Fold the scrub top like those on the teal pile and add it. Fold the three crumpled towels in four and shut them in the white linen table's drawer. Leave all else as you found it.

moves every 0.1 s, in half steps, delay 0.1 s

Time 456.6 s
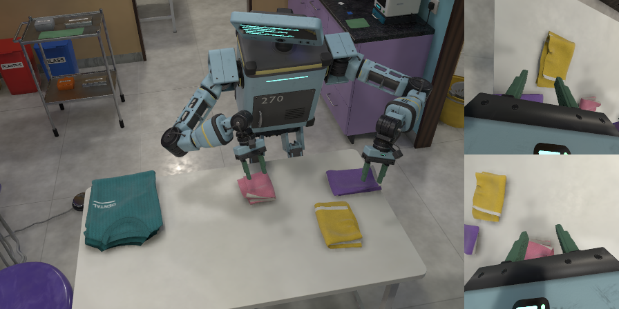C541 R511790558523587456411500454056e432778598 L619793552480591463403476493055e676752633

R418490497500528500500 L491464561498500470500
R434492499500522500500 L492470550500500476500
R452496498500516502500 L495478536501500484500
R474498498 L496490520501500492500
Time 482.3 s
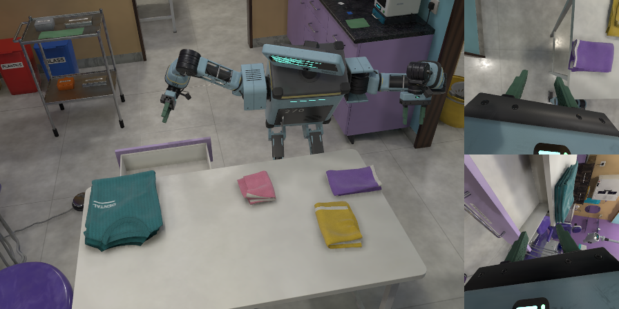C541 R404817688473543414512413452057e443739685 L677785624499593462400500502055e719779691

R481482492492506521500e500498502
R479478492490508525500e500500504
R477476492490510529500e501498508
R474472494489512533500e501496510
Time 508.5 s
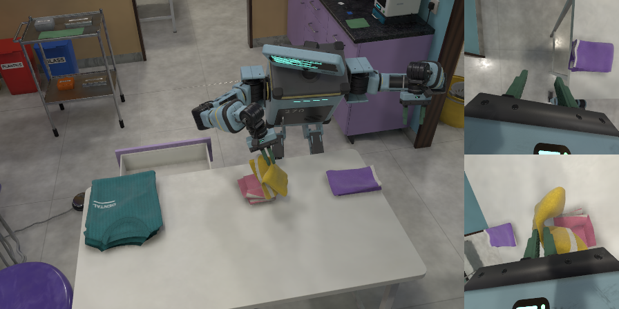C541 R526789575533592479406531487010e461774633 L676785624499593462400500502055e719779691

R424502550502498502500
R424500548e447504558
R424500548502498502500e449500560
R424502550504498502500
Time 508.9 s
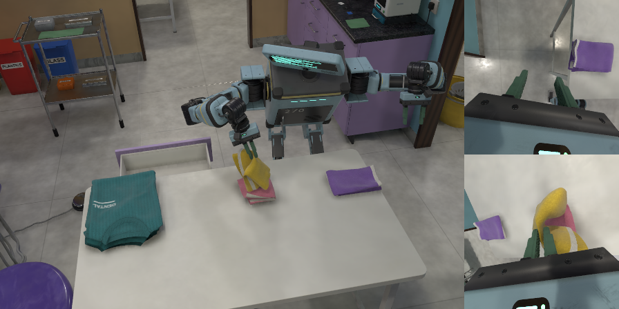C541 R510789585532592479406530486010e449776645 L676785624499593462400500502055e719779691

R424504550
R424502548502498500500
R424500550502496500500
R424500550502496502500
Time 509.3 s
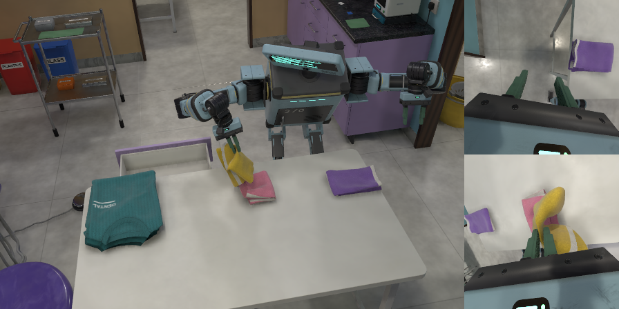C541 R495789594532593481405529486010e439778658 L676785624499593462400500502055e719779691

R424500550502498502500
R424502550
R428502546502498502500
R456500529
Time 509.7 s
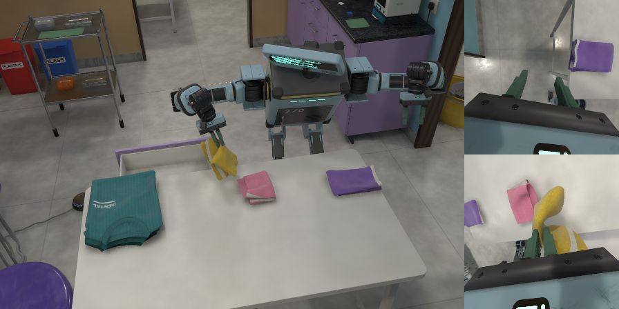C541 R476790605531593482405528485010e432779673 L676785624499593462400500502055e719779691

hold
R500500500502500500500
hold
R500500500
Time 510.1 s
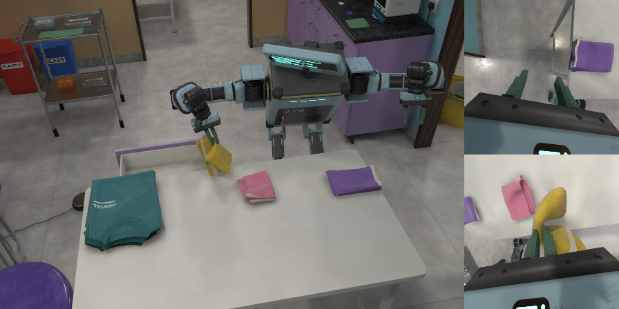C541 R473790607530594483405528484010e431780677 L677785624499593462400500502055e719779691

hold
R496500502
R470502520500498500500
R444504542
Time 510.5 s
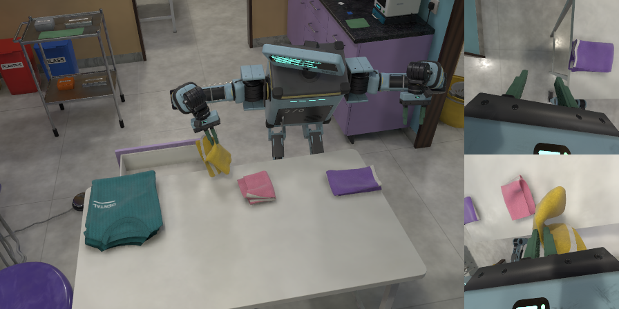C541 R472790608530594483405528484010e431780677 L677785624499593462400500502055e719779691

R435508555502498500500
R439512555
R443512554
R445512554502500502500
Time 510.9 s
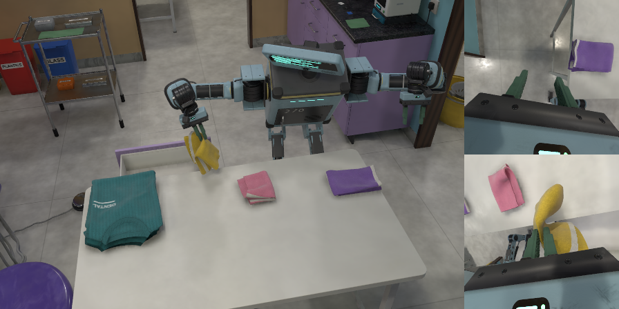C541 R460792617530594484405528484010e429780690 L676785624499593462400500502055e719779691

R443514556e499506558
R443514556502498500500e502510554
R443514556502498500500
R443514554504500500500
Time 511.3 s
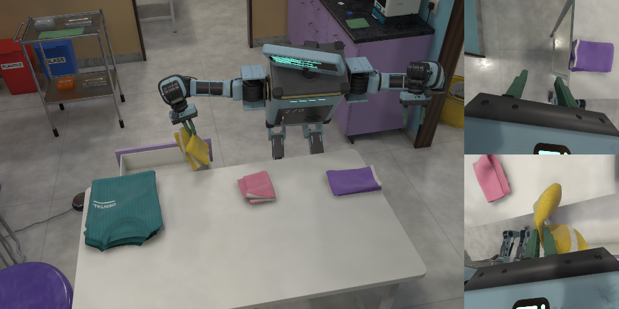C541 R446795630530594485405528483010e428782704 L676785624499593462400500502055e719779691

R446518552e509488557
R452524546e513474561
R465538535e515468557
R476554524e514474545
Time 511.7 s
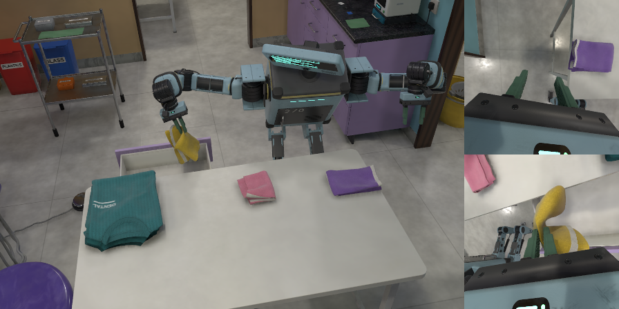C541 R435800640530594487405528484010e430779716 L676785624499593462400500502055e719779691

R483562517e511490535
R485562515e508504527
R489562511
R491560507
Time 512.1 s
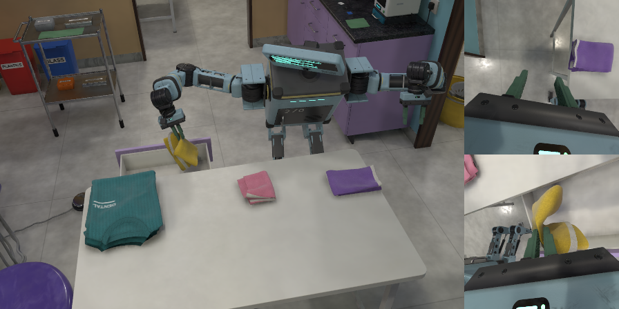C541 R431813644530594487405528484010e432777724 L676785624499593462400500502055e719779691

R496558502
R500556500502500498500
R500556498
R500554496500498498500
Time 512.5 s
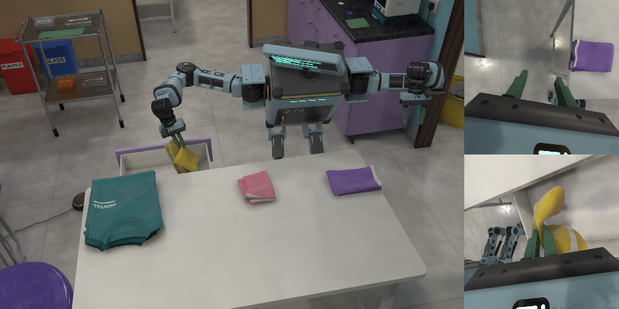C541 R431825644531594488406529484010e433777726 L676785624499593462400500502055e719779691

R500554498
R500554498500500498500
R500544498e498512498
R500530498e498510498
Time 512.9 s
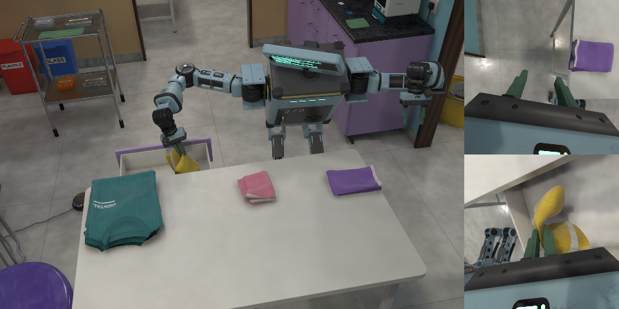C541 R431837643532594488406530484010e432777725 L677785624499593462400500502055e719779691

R500516500
hold
R500500500
hold
